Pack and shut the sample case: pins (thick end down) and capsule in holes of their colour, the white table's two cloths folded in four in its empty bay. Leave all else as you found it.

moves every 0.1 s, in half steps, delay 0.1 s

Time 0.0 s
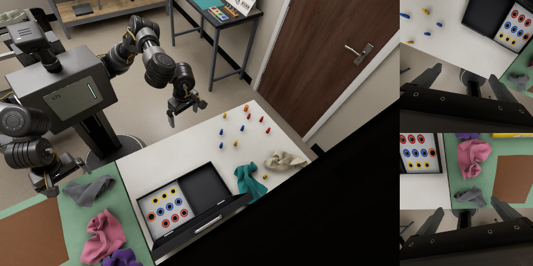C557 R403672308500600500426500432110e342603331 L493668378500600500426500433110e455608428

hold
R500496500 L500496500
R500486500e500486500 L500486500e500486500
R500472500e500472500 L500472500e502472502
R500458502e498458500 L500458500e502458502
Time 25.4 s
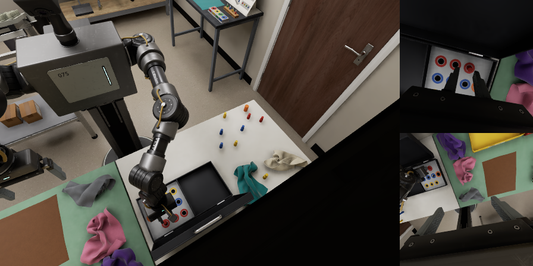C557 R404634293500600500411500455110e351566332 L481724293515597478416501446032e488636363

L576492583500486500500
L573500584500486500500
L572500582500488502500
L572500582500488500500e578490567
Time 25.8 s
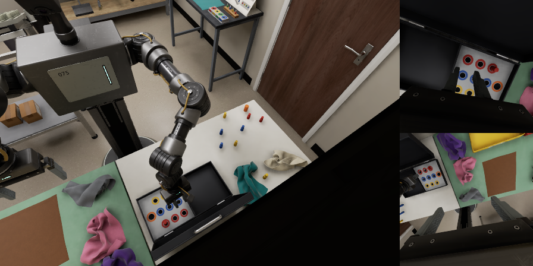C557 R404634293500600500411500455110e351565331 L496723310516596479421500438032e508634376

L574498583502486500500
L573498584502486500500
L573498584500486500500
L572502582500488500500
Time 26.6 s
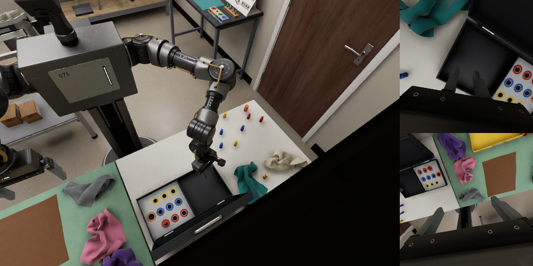C557 R404634293500600500411500455110e352566332 L527722345520596483435500424032e532632407

L574500583500486500500
L574500583500488500500e531496587
L572498582500488500500
L570498582502488500500
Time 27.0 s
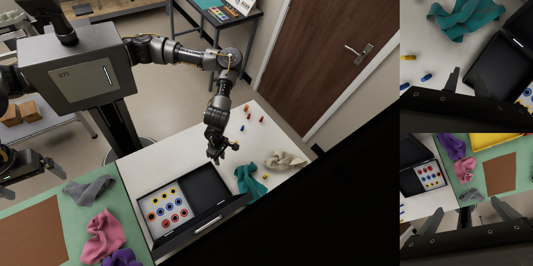C557 R404634293500600500411500455110e352566332 L540722360521596484440500420032e539632425

L571498584502486500500
L574500583500486500500
L574500583500486500500
L572500582500488500500
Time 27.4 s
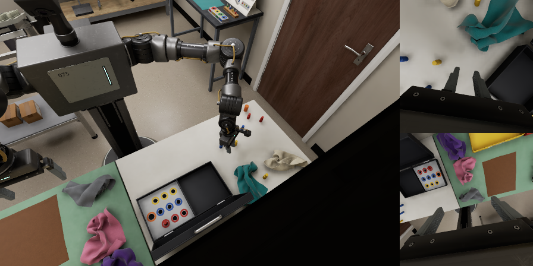C557 R404634293500600500411500455110e351566332 L557722379522597487449500414032e542634442

L573498584500488498500e502502577
L573498584500486498500e499502570
L572498582500486500500e495500566
L572500582500486500500
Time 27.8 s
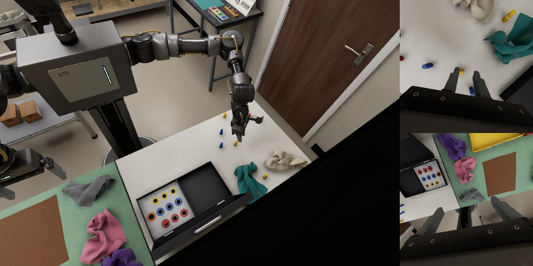C557 R404634293500600500411500455110e351566332 L570722394523597489456500410032e542634457

L572498580500488500500
L572500582500488498500
L571498584500486498500
L573498584500486498500
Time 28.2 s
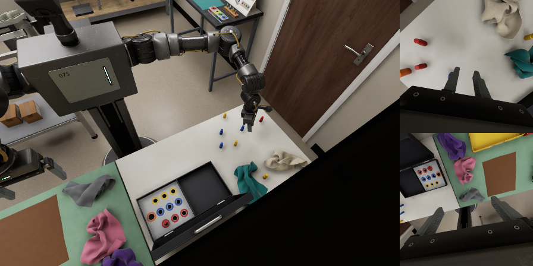C557 R404634293500600500411500455110e352566332 L586722412525596491466500406032e540636467

L574498583502486500500
L572502582502488500500
L572506582500488500500
L568514580500488498500
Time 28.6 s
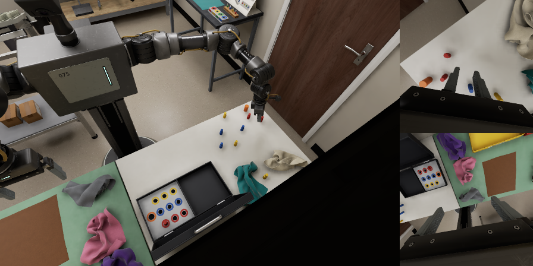C557 R404634293500600500411500455110e352566332 L599722427525597493473500404032e539638471

L551536559500490498500
L531560536
L514566514500498500500e505514474
L505560505
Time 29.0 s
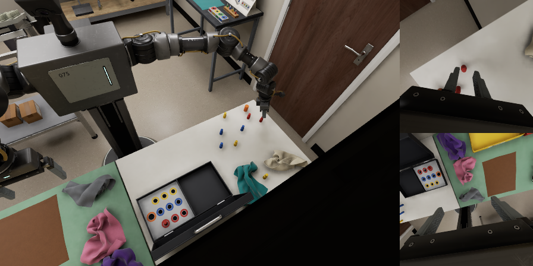C557 R404634293500600500411500455110e352566332 L606732436525597495477500403032e540641468

L500540500
L498526502
L498512500
hold
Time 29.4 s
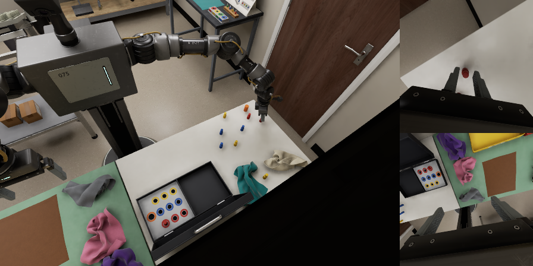C557 R404634293500600500411500455110e351566332 L606739436525597494477500403032e540643466

hold
hold
hold
hold
L498498500
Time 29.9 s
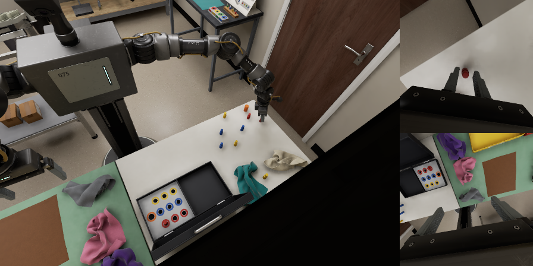C557 R404634293500600500411500455110e351566332 L606739436525597494477500403032e540643466

hold
L500498498
hold
hold
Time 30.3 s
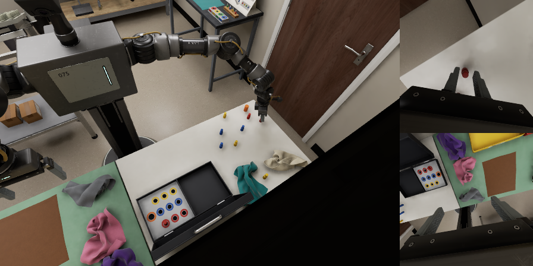C557 R404634293500600500411500455110e351566332 L606739435525597494477500403032e540643466

hold
L498504502
L498508502500498500496
L498506502
L498502500500500500496
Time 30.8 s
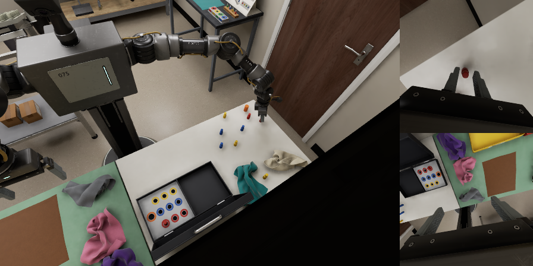C557 R404634293500600500411500455110e351566332 L606740436525597495478500402028e540643466

L498500500500500500496
L500500500500500500496
L500500500500500500496
L500500500500500500496
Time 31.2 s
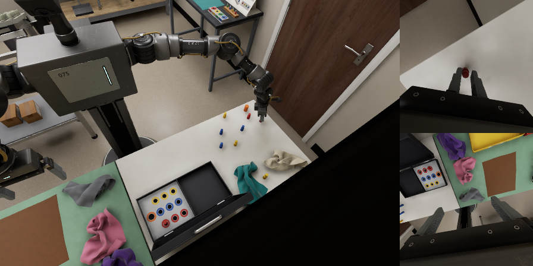C557 R404634293500600500411500455110e351566332 L606740436525597495478500402020e540643466

L500498500500500500496
L500498500500500500496
L500498500500500500496
L498500500500500500496
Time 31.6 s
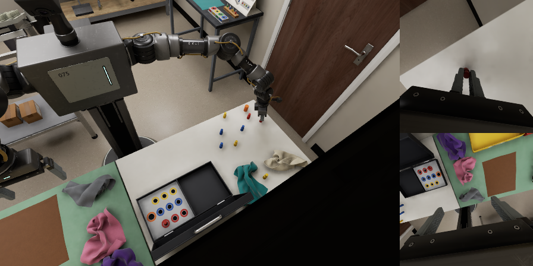C557 R404634293500600500411500455110e351566332 L606740436525597495478500402014e540643466

hold
L500498500
L500490500
L500480500
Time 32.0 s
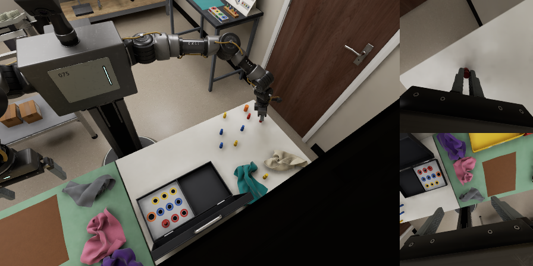C557 R404634293500600500411500455110e351566332 L606740436525597495478500402013e540643466

L500464502
L498450502
L496432497500500500500
L489422488500502500500
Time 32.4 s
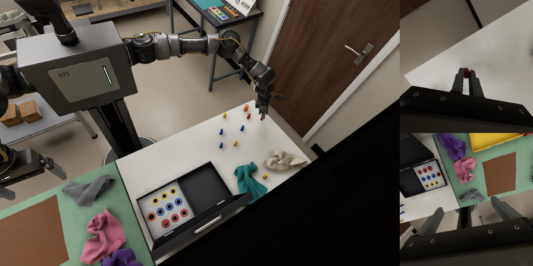C557 R404634293500600500411500455110e352566332 L606732436525597495478500402013e540640470

L472426466500506500500
L451442443500510500500
L437468425500512500500
L430488418500512500500
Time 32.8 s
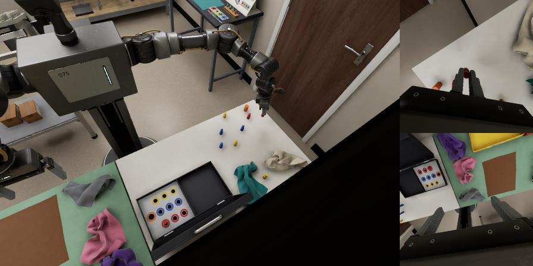C557 R404634293500600500411500455110e352566332 L598718426525596493472500404013e539637473

Re500500502 L427500414500514502500e505488474
L427502414500514502500
L429500414500514502500
L429500416500514500500
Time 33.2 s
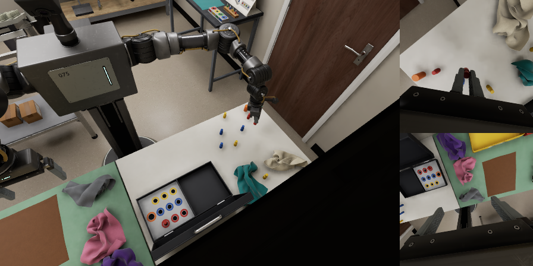C557 R404634293500600500411500455110e352566332 L583718408524597491464500407013e540635467

L427500414500514500500
L425500413500514500500
L425502413500514502500e507490436
L427502414500516502500e503484430
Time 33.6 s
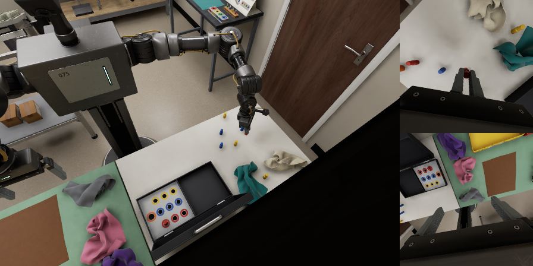C557 R404634293500600500411500455110e351566332 L570718393524596489456501410013e542633456

L429500414500516500500
L429498416500514500500
L427498414500514500500
L427502414500514502500
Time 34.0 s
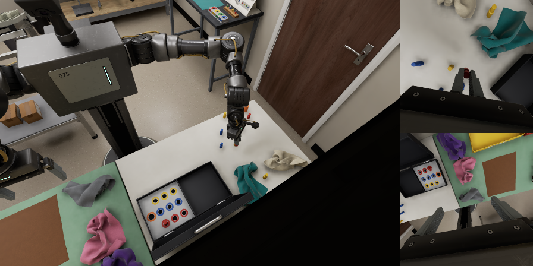C557 R404634293500600500411500455110e352566332 L554718374522597486446501416013e541631440

L429502416500514500500
L429500416500514500500e483494415
L427500416500514500500e477488412
L427500416498514502500
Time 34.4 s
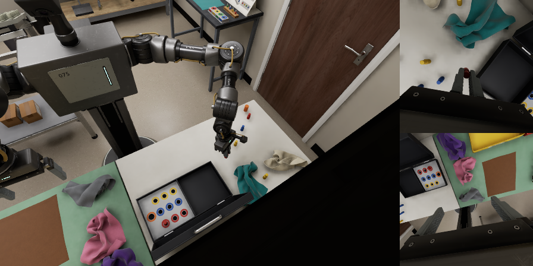C557 R404634293500600500411500455110e352566332 L540719357521597485438501422013e538630422

L429500416498514500500
L427498414500514500500
L427500414500514500500
L429500414500514500500e453498413
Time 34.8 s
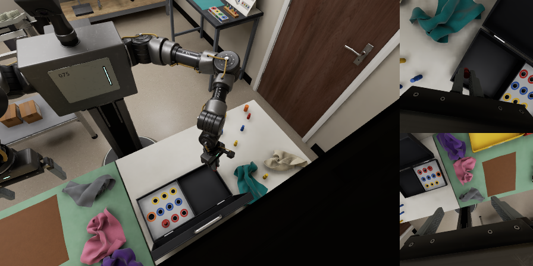C557 R404634293500600500411500455110e352566332 L525719340519597482431500428013e531630405

L427500414500514500500e450498419
L429500416500514500500e446502420
L427500416498514500500e442502424
L429500416498514500500
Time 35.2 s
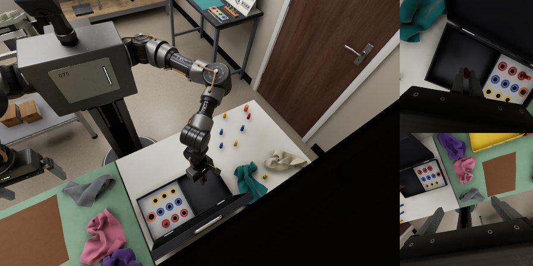C557 R404634293500600500411500455110e351566332 L512719324517597481425500434013e520630388

L429500416500514500500
L429500416500514500500
L427500416498514500500
L428504418498514500500e414510434
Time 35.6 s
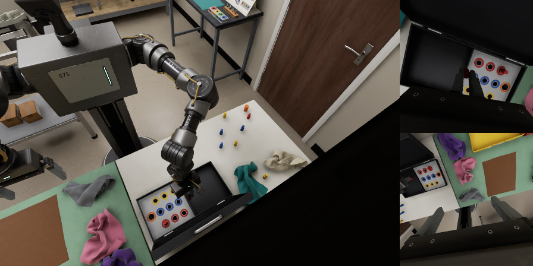C557 R404634293500600500411500455110e352566332 L498719307515597479419500442013e505632374

L441522432500512500500e421518445
L453542445500508500500e431532455
L476554471498504500500
L491554489498502500500
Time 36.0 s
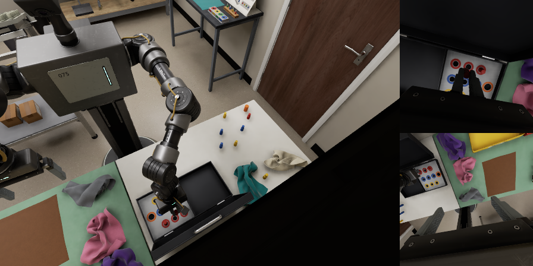C557 R404634293500600500411500455110e352566332 L486726294513597478415500448013e491638364

L502542500
L502528502
L500514502
hold
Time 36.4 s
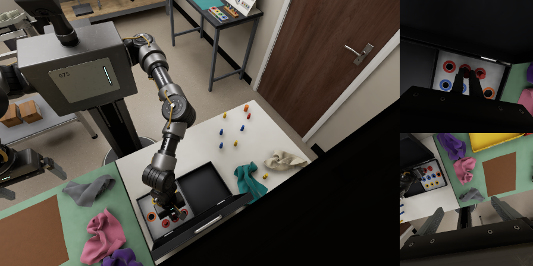C557 R404634293500600500411500455110e352566332 L486733294513597478414500448013e490643364

hold
hold
hold
hold
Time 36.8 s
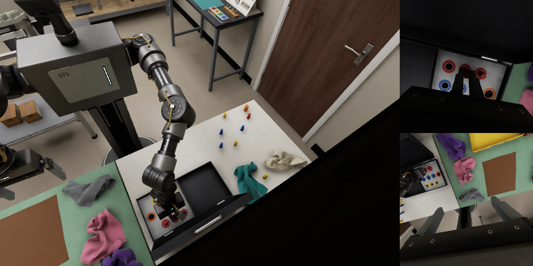C557 R404634293500600500411500455110e352566332 L486733294513597478414500448013e490643364

L502502500
L502506500
L500510502
L500510502
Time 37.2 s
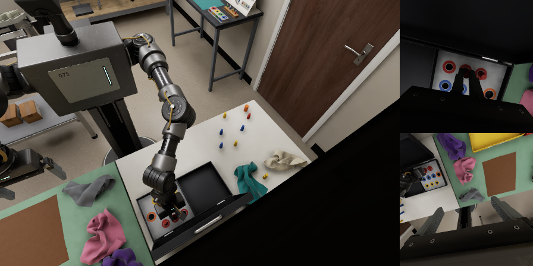C557 R404634293500600500411500455110e352566332 L486734294513597478414500448013e490643364

L500510500
L500512500
L500514500
L500514500
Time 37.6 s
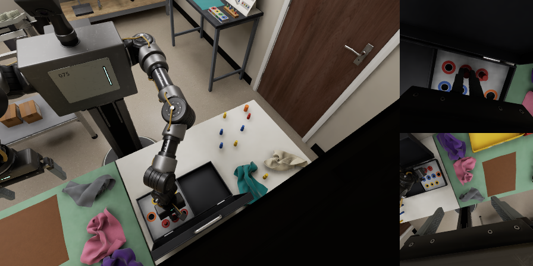C557 R404634293500600500411500455110e352566332 L486736294513597478414500448013e490645364

L500510500
L500508500
hold
hold
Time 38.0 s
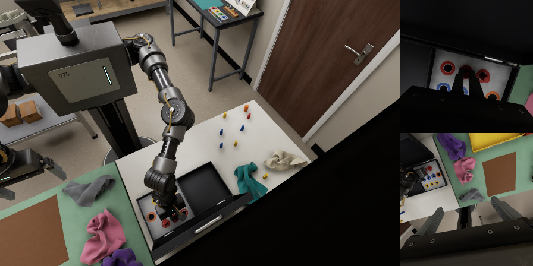C557 R404634293500600500411500455110e352566332 L486738294513597478414500448013e490646364

hold
L500502500500500500519
hold
hold
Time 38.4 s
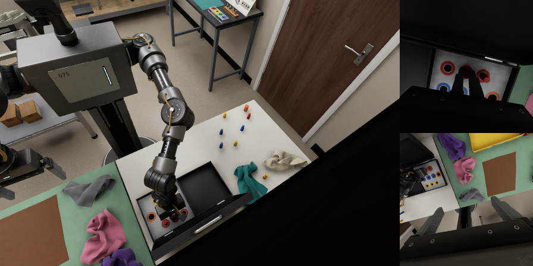C557 R404634293500600500411500455110e352566332 L486738294513597478414500448032e489646364

hold
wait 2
L500492502
L500482502
L500466500
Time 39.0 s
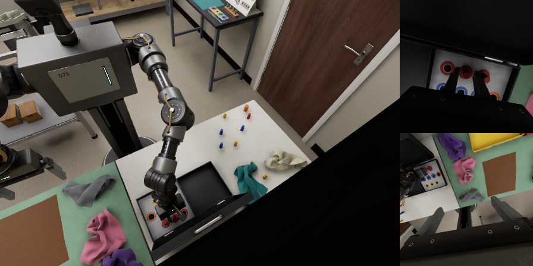C557 R404634293500600500411500455110e352566332 L486737294514597478414500448032e490645364

L502452502
L511440512500498500500e523450509
L525438526502496500500e534446519
L546452547502492500500
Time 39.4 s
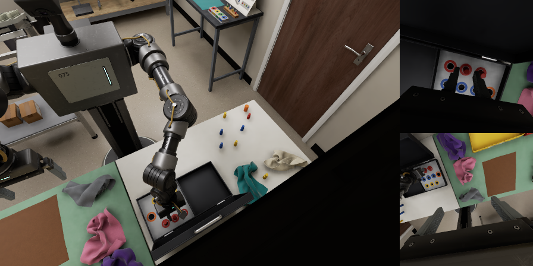C557 R404634293500600500411500455110e352566332 L488728295514596478415500448032e494637366

L564474565500486500500
L576490577500484500500
L576496577500484502500
L578496579502484500500
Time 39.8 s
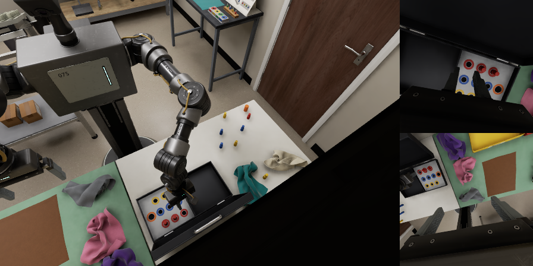C557 R404634293500600500411500455110e351566332 L500722308516597479420500440032e510634378

L576496577500486500500e567490570
L576496577500486500500e561490569
L576498579500484500500e557494570
L575498577502484500500e553494574
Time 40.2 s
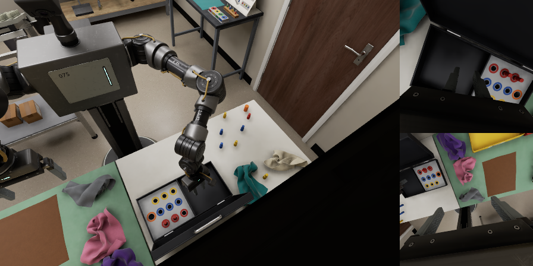C557 R404634293500600500411500455110e352566332 L518721325518596481428500431032e523632392

L574500579502486500500e548494575
L574496579500484500500
L572496580500484500500
L570498582500484500500
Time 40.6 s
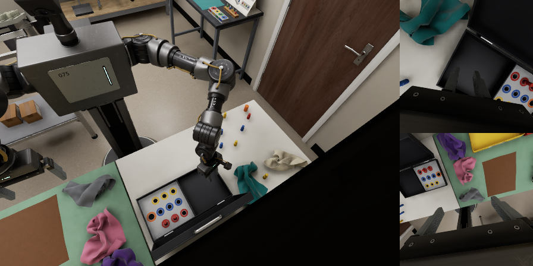C557 R404634293500600500411500455110e351566332 L533721341520597483435500424032e533632407

L569498584500484500500
L569498586500484500500e528494578
L565498585502484500500e524494580
L563500587502484500500e521502584
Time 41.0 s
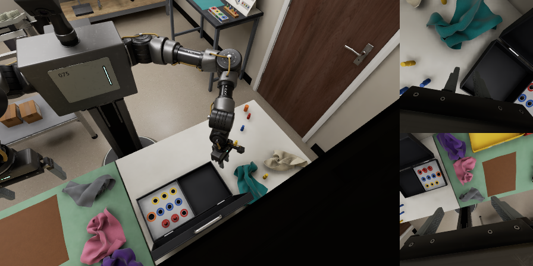C557 R404634293500600500411500455110e352566332 L545721356521597485443500418032e539631424

L561500589500484500500e517504581
L560500591500482498500
L558500593500482498500
L554500594500482500500
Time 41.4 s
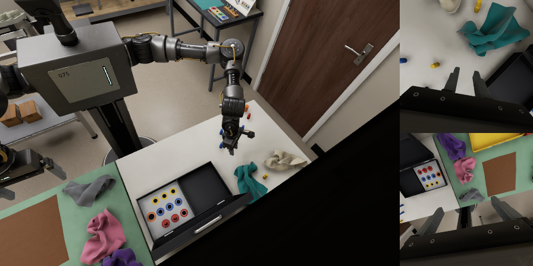C557 R404634293500600500411500455110e352566332 L557721374523597488453500412032e542632441

L552500594500484500500
L550502595500482500500
L547502599500482500500
L543502599500482500500
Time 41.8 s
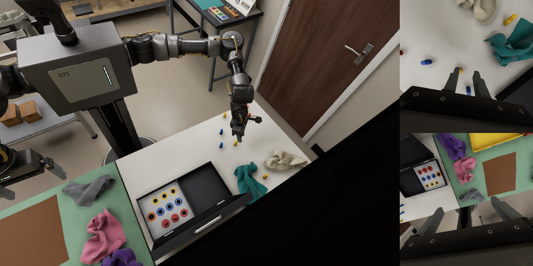C557 R404634293500600500411500455110e352566332 L569721396524597491466500406032e542635458

L543502601502482500500
L543502601502482500500
L541502600500482500500
L541502600500482498500
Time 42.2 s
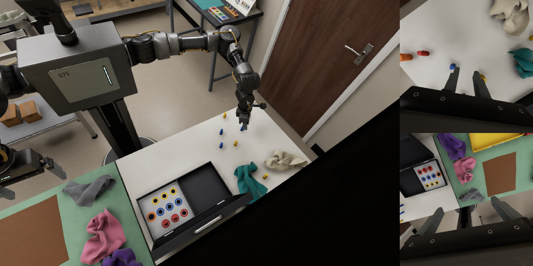C557 R404634293500600500411500455110e352566332 L577722416525597494477500403032e539637473

L541504600500482498500
L541510598500482500500
L538520592500484500500
L527542568500488500500
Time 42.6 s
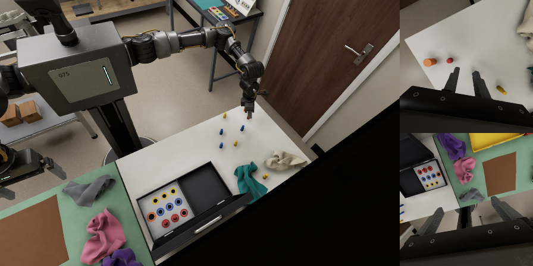C557 R404634293500600500411500455110e352566332 L585723433525597497488500401032e535640485

L517562541500492498500
L508566517
L501556504
L498542500
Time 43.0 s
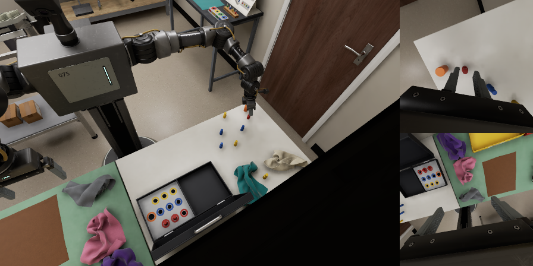C557 R404634293500600500411500455110e352566332 L588736441526597498493500400032e535641485

L498526500
L498512500500500500500
hold
hold
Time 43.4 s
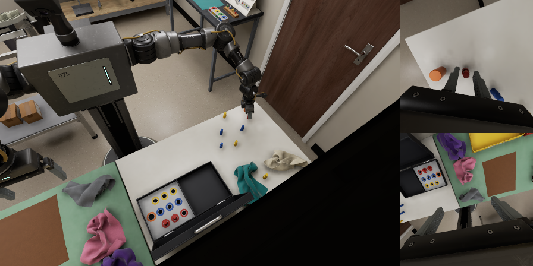C557 R404634293500600500411500455110e352566332 L588740441526596498493500400032e536642483

hold
L500500500
L502500500500500500496
hold
L500500498500500500496
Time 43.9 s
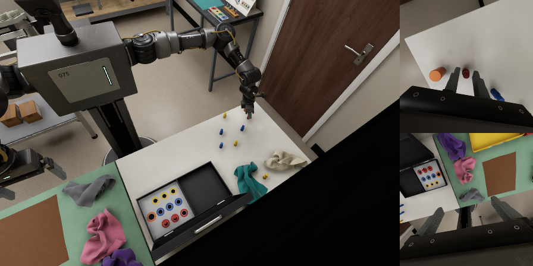C557 R404634293500600500411500455110e352566332 L588740441526597498493500400026e536642483

L498500500500500500496
L500500500500500500496
L500498500500500500496
L500498500500500500496
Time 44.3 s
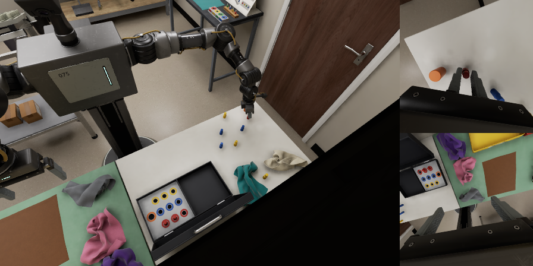C557 R404634293500600500411500455110e352566332 L588740441526597498493500400020e536642483

L500500500500500500496
L500500500500500500496
L498500500500500500496
L498498500500500500496
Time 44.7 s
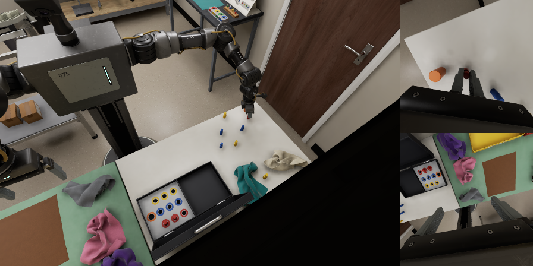C557 R404634293500600500411500455110e352566332 L588740441526597498493500400014e536642483

hold
hold
L500492500
L500482500
L500466500
